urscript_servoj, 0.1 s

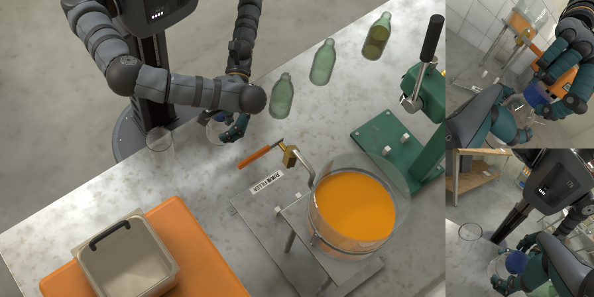R joints 109 11 -113 69 -34 99 59, 383 -29 1029, 0 0 -100, -99 12 0, 57, tips 15 11 124, 24 83 126, 6 83 126, -10 40 66, -21 40 59. L joints -3 27 -35 124 16 -25 87, 389 -47 958, 17 -96 -21, -98 -17 0, 49, tips 15 -9 124, 20 -73 125, 4 -74 125, -13 -78 122, -27 -80 109. Torso joints 743. Camera 948 -432 2271, -35 25 -90, 57 82 1
servoj([1.9032, 0.1860, -1.9758, 1.2116, -0.5868, 1.7216, 1.0289]) # right
rq_move(102) # right
set_thumb([0.015, 0.011, 0.124]) # right
set_index([0.024, 0.083, 0.126]) # right
set_middle([0.006, 0.083, 0.126]) # right
set_ring([-0.010, 0.040, 0.066]) # right
set_little([-0.021, 0.040, 0.059]) # right
servoj([-0.0455, 0.4668, -0.6097, 2.1711, 0.2796, -0.4309, 1.5263]) # left
rq_move(124) # left
set_thumb([0.015, -0.009, 0.124]) # left
set_index([0.020, -0.073, 0.125]) # left
set_middle([0.004, -0.074, 0.125]) # left
set_ring([-0.013, -0.078, 0.122]) # left
set_little([-0.027, -0.080, 0.109]) # left
set_torso([0.743])

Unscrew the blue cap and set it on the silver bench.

servoj([1.9030, 0.1851, -1.9754, 1.2118, -0.5887, 1.7230, 1.0254]) # right
rq_move(114) # right
set_thumb([0.015, 0.015, 0.124]) # right
set_index([0.024, 0.079, 0.126]) # right
set_middle([0.006, 0.078, 0.126]) # right
set_ring([-0.010, 0.040, 0.065]) # right
servoj([-0.0447, 0.4670, -0.6092, 2.1730, 0.2796, -0.4343, 1.5268]) # left
rq_move(163) # left
set_thumb([0.016, -0.042, 0.119]) # left
set_index([0.020, -0.053, 0.119]) # left
set_middle([0.005, -0.060, 0.120]) # left
set_ring([-0.013, -0.073, 0.121]) # left
set_little([-0.027, -0.076, 0.109]) # left
